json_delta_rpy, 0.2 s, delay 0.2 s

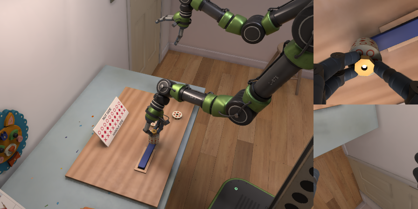R 768 -155 366, 65 6 -76, 75 8 65, 126, tips 0 -75 146, 12 74 147, -12 74 147. L 549 260 101, 0 0 -100, 24 97 0, 17, tips 0 18 145, 12 -17 146, -12 -17 146. Base. Camera 57 984 1083, 41 -61 -68, -81 -58 3

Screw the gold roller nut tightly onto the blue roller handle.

{"left": {"rotation": {"roll": 0.1, "pitch": 0.4, "yaw": -6.1}, "grip": 0.02}}
